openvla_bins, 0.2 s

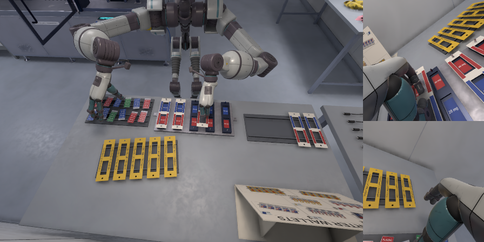R -335 -66 787, 3 57 82, -51 72 -47, 119, tips 21 -14 152, 30 130 154, 6 130 155. L 118 -45 887, 5 61 79, 11 -79 60, 3, tips 24 -40 133, 27 -72 135, 9 -54 87. Base. Camera 761, -3 -57 -82

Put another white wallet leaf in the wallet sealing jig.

128 128 128 128 128 128 255 128 128 128 128 128 128 128 128 128 106 128 131 133 123 125 2 128 128 128 128 128 128 128 128 128 128 128 128
